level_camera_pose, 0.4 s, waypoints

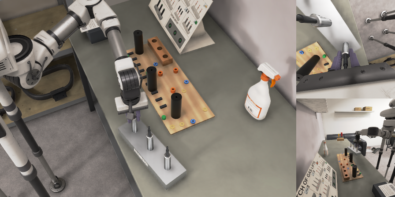R -103 1086 777, -1 100 1, -97 0 -23, 23. Base. Camera 1209, -3 78 63, 100 4 0
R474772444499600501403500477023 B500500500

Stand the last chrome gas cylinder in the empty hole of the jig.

R474772444499600501403500477038
